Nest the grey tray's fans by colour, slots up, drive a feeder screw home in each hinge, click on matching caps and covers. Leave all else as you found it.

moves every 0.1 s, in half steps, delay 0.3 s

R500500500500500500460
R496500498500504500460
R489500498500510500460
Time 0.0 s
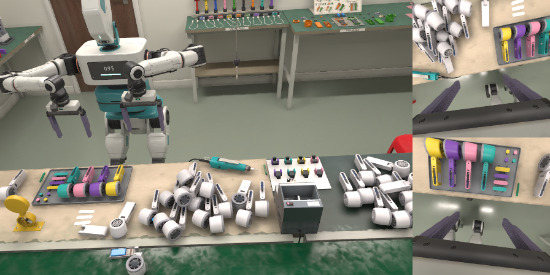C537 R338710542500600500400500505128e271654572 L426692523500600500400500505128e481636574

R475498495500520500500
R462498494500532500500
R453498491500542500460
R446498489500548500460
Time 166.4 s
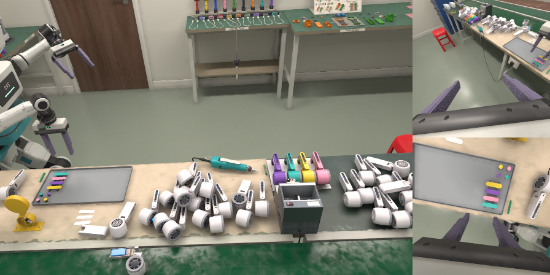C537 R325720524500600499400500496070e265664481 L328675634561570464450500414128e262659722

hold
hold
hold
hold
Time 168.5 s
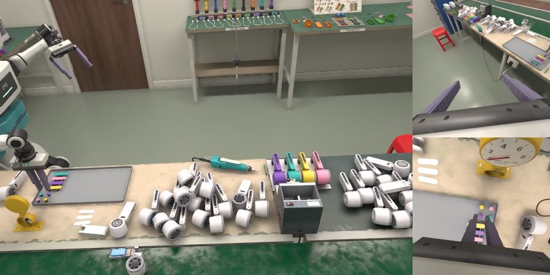C537 R316735485500600500400500500022e243674469 L327675634561570464449500414128e261659722

R503508501
R503518501
R503530501
R503536501
R501530502
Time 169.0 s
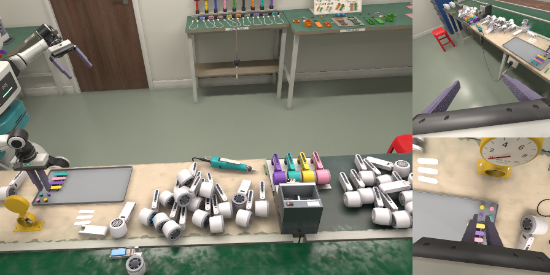C537 R317736485500600500400500500022e243674469 L327675634561570464449500414128e261659722

R500520500
R500510500
hold
hold
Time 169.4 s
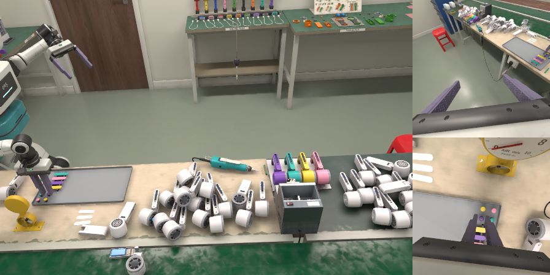C537 R317742485500600500400500500022e244675469 L327675634561570464449500414128e261659722

R500500500500500500496
hold
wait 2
R500500500500500500496
hold
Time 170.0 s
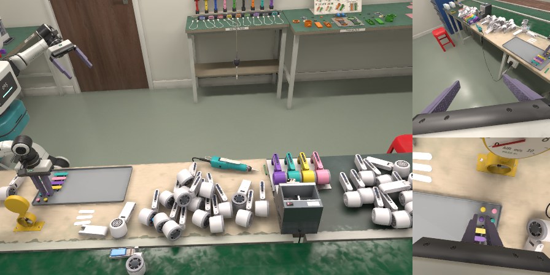C537 R317743485500600500400500500019e244675469 L327675634561570464449500414128e261659722

R500500500500500500496
hold
R500500500500500500496
hold
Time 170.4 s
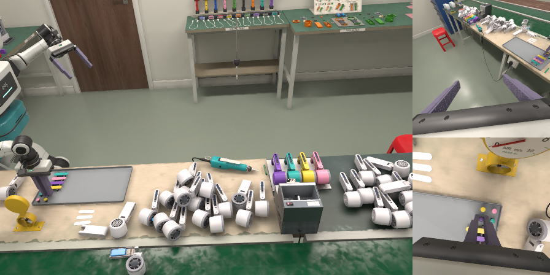C537 R317743485500600500400500500014e244675469 L327675634561570464449500414128e261659722

hold
R500484500
R500464500
R499434503e502478503
R501416509e511476505
R506424540e521480510
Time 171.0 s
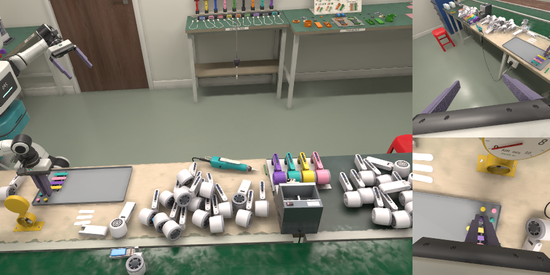C537 R317739485500600500400500500013e244675469 L327675634561570464449500414128e261659722

R509450574
R515466592
R516476594
R511486573
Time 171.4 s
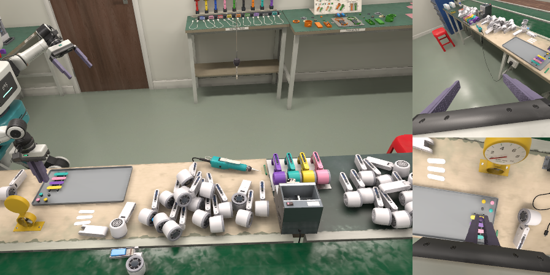C537 R318725491500600500400500500013e245671470 L327675634561570464449500414128e261660722

R507492546
R503496522
hold
hold
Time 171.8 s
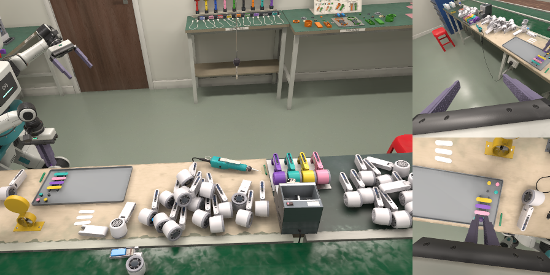C537 R321720509500600499400500500013e255667475 L327675634561570464450500414128e261660722

hold
hold
hold
B503500500
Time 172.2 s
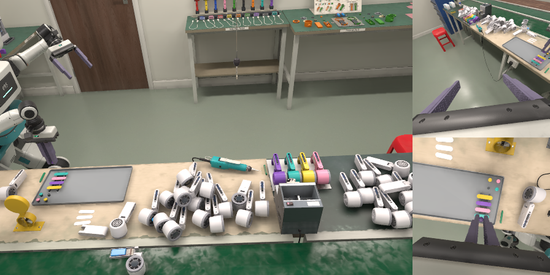C537 R321720510500600500400500500013e256667476 L327675634561570464449500414128e261660722

B507500500
B512500500
B518500500
B523500499
B527500499
B532500499
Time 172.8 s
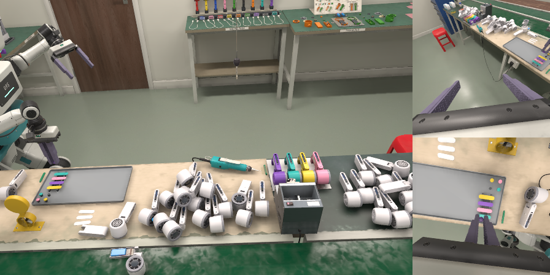C537 R324720510500600500400500500013e261667476 L330675634561570464450500414128e266660722

B537500499
B541500499
B545500499
B549500499
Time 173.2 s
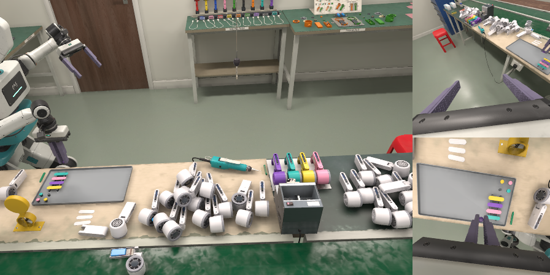C537 R335720510500600500400500500013e270667476 L341675634561570464449500414128e276660722

B553500499
B556500499
B559500499
B563500499
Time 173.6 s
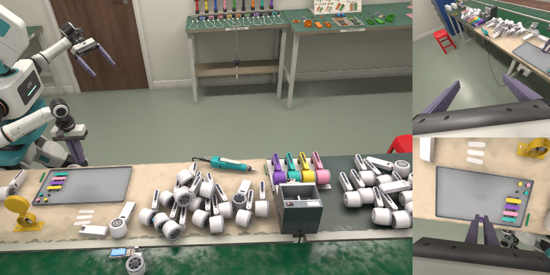C537 R357720511500600500400500501013e295667477 L364675635561570464449500414128e301660723

B566500499
B568500498
B569500498
B571500499
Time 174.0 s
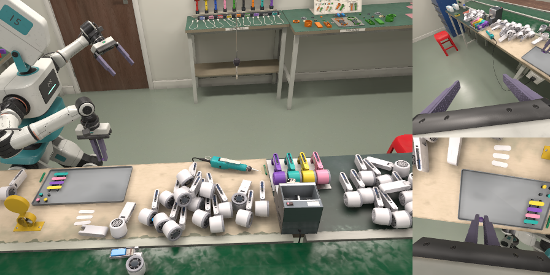C537 R383720511500600500400500501013e321667477 L390675635561570463449500414128e329660724

B572500499
B574500498
B574500498
B575499499
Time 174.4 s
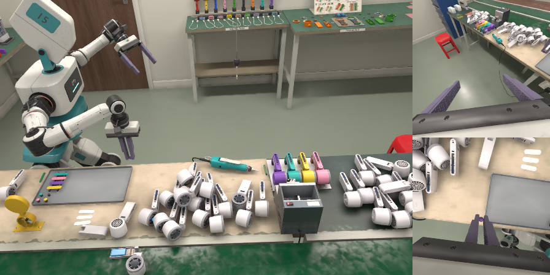C537 R413720512500600500400500501013e352667478 L421675636561570463448500414128e360660724

B574499499
B574500498
B573500498
B573500498
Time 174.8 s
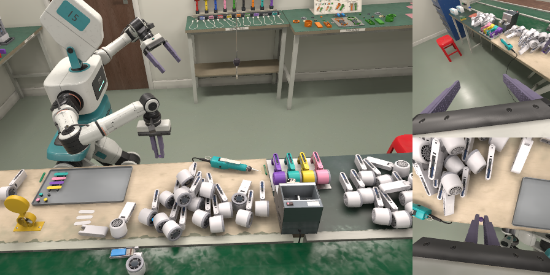C537 R441720512500600500400500502013e376667479 L450675636560570463448500415128e385660725

B571500499
B569500499
B567500499
B565500498
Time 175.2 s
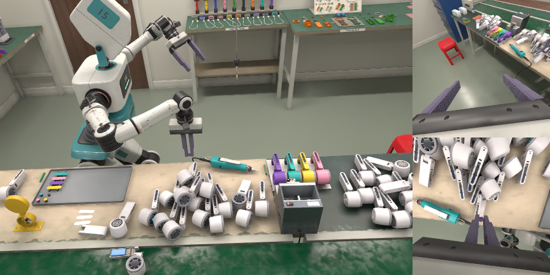C537 R473720512500600500400500502013e407667479 L482675636560570463447500415128e418660725

B562500498
B559500499
B555500499
B552500499
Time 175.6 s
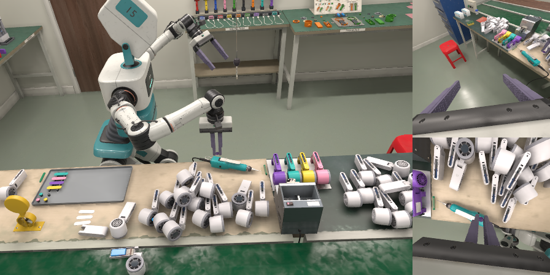C537 R505720512500600500400500503013e443667479 L515675636560571462447500415128e455660725

B548500499
B544500499
B540500499
B536500499
